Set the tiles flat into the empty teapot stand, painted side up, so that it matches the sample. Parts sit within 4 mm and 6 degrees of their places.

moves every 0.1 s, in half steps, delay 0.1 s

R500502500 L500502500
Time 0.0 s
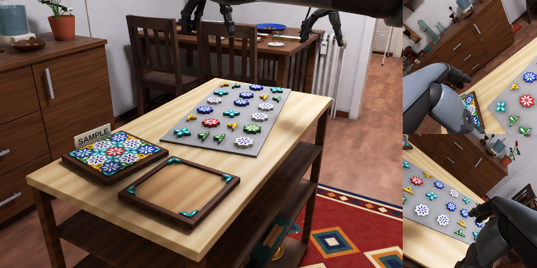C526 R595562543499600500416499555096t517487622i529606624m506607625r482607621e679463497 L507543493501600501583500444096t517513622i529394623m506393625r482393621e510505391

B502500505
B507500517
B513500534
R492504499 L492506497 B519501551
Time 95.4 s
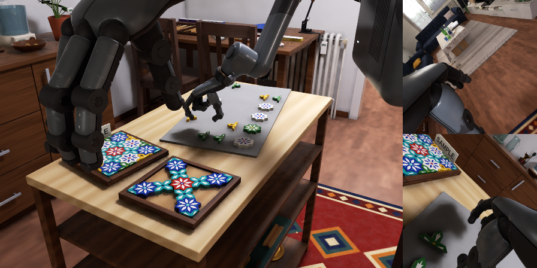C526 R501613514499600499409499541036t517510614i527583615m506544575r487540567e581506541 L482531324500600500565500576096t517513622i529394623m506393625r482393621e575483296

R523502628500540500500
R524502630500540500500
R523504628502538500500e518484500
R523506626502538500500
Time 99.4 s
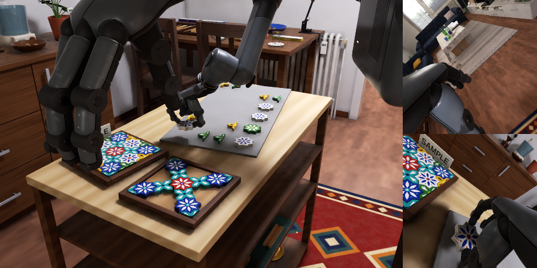C526 R488613495500600500420500560026t517517608i527575609m506544563r487542556e560511534 L482531323500600500565500576096t517513622i529394623m506393625r482393621e575483296

R462502382498482500500e431518451
R462502382498482502500e436516446
R462502382500482502500e440514442
R462500384500482500500e441514435 Le500500500
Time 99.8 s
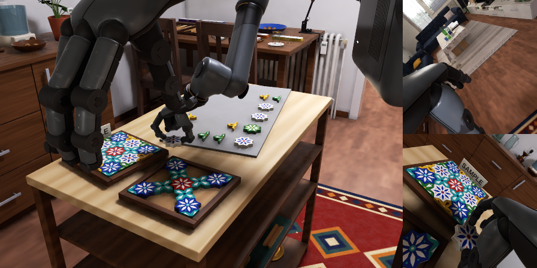C526 R480613470499600499413500549026t517517608i527575609m506544563r487542556e546515523 L482531323500600500565500576096t517513622i529394623m506393625r482393621e575483296

R468504395500484500500e451514438
R472508411500486500500e462516445
R481516434500490500500e471518453
R486518454498492502500e481512466
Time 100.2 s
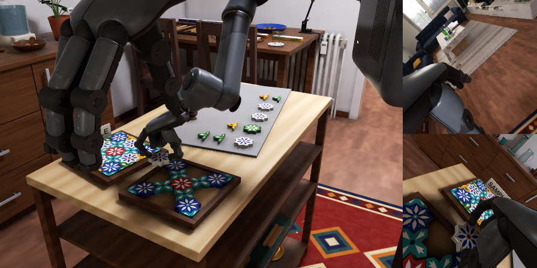C526 R473615447500600500408500538026t517517608i527575609m506544563r487542556e533520507 L482531323500600500565500576096t517513622i529394623m506393625r482393621e575483296

R492518473
R496512488
R497506494500498500500
hold
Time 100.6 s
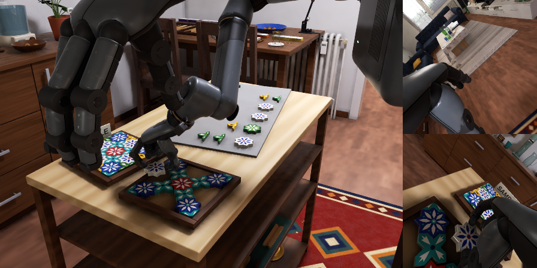C526 R471617443499600499407500536026t517517608i527575609m506544563r487542556e532522503 L482531323500600500565500576096t517513622i529394623m506393625r482393621e575483296

R500502500
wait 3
R500506500
R500512498500498498500
R502514498
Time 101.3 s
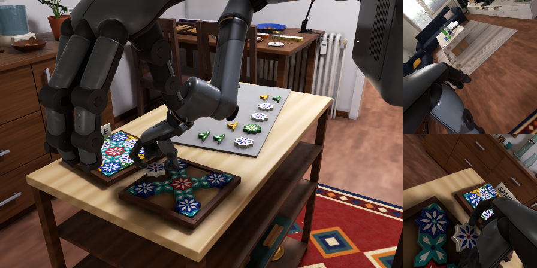C526 R471618443500600499407500536026t517517608i527575609m506544563r487542556e532523503 L482531323500600500565500576096t517513622i529394623m506393625r482393621e575483296

R502514500
R508510497
R513504492
R515502488
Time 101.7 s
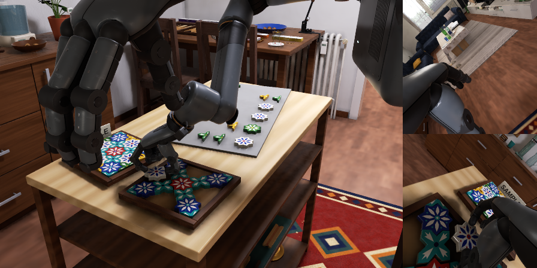C526 R473620443500600499406501535026t517517608i527575609m506544563r487542556e532524503 L482531323500600500565500576096t517513622i529394623m506393625r482393621e575483296

R515502490
R511502492
R504504497
R500506500
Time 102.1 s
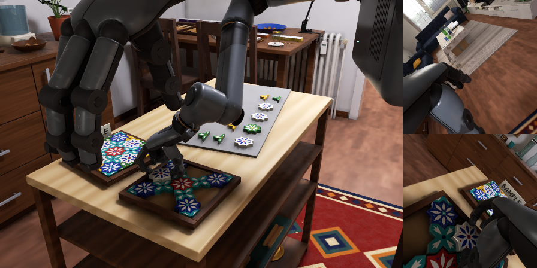C526 R475620441500600499406500535026t517517608i527575609m506544563r487542556e532525503 L482531323500600500565500576096t517513622i529394623m506393625r482393621e575483296

R500508500
hold
hold
hold
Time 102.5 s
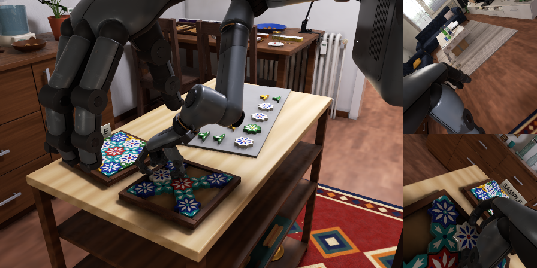C526 R475621441500600499406501535026t517517608i527575609m506544563r487542556e532525502 L482531323500600500565500576096t517513622i529394623m506393625r482393621e575483296

Rt501504499i500496499
R500498502t500499500i500499500
R500488502i500501500
R503478506502498500500t500498500i500502500
R512472516502490500500t500497501i500504501m500500502r500499502e507462525
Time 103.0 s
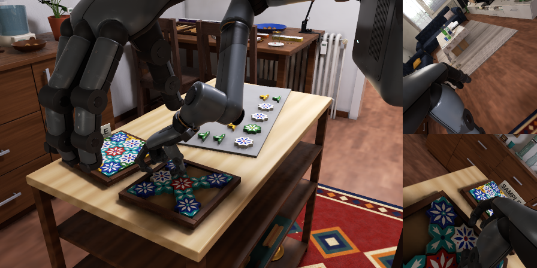C526 R475619441500600499406500535027t517516608i527575609m506544563r487542556e532525503 L482531323500600500565500576096t517513622i529394623m506393625r482393621e575483296

R522472529500482498500t500494506i500507506m500500506r500499505
R535480552500472498500r500498506
R550492570500460500500m500500506r500499506
R562500588498450500500m500500506r500500505e580456596
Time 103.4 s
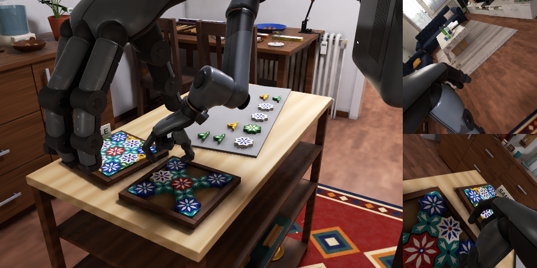C526 R482613451500600501401500514037t517510614i527583615m506544570r487540563e540516516 L482531323500600500565500576096t517513622i529394623m506393625r482393621e575483296

R572502599498442498500r500500504e600450596
R577502605500438498500e615456587
R576504603500438498500m500500501e621462574
R576504603500438498500e621466558
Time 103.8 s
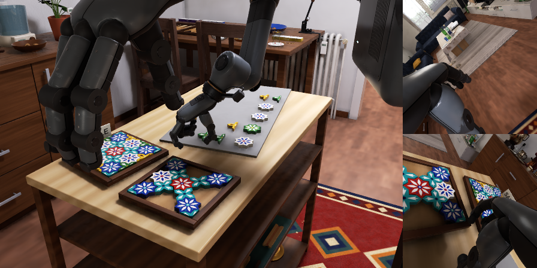C526 R495613470500600501403500476037t517510614i527583615m506544574r487540566e556509531 L482531324500600500565500576096t517513622i529394623m506393625r482393621e575483296

R577504605498438498500e621476544
R577506607498440498500
R577506607500440498500
R577506607500438498500
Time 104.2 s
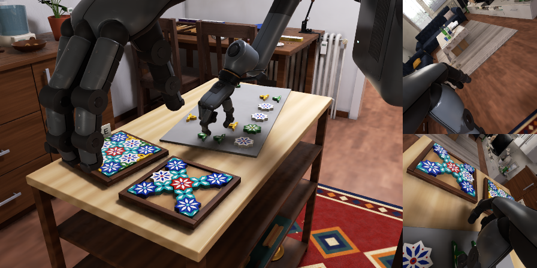C526 R514613495499600501427500432037t517510614i527583615m506544575r487540566e586505542 L482531324500600500565500576096t517513622i529394623m506393625r482393621e575483296

R575504607498438498500
R573504607498438498500
R573504607500440498500
R573504607500440498500
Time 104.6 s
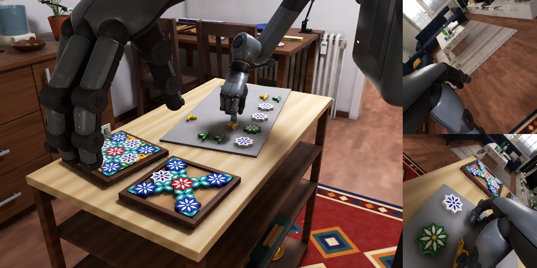C526 R529613517498600500464500407037t517510614i527583615m506544575r487540567e595503542 L482531323500600500565500576096t517513622i529394623m506393625r482393621e575483296

R573502607500438498500
R573504607500438498500
R571508605500440498500
R563516594500446498500
